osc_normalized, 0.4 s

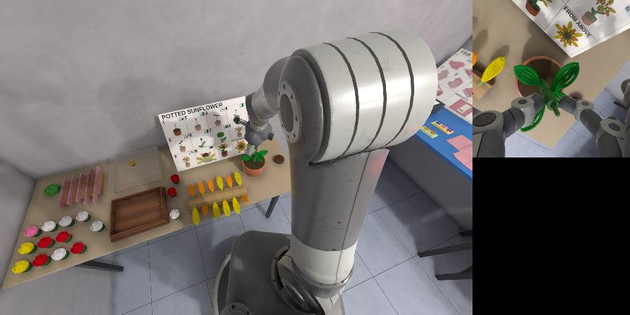R 535 130 187, 23 -2 -97, 87 -45 21, 21, tips 0 -22 175, 30 101 174, 0 22 178, -30 94 176. Base. Camera 13 164 811, 58 6 -81, 10 -99 0

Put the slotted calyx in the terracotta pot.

[0.000, 0.000, 0.000, 0.000, 0.000, 0.000, 0.06, 0.000, -0.145, 0.001, 0.000, 0.098, -0.067, 0.000, 0.142, 0.000, 0.000, 0.154, -0.094, 0.000, 0.000, 0.000]
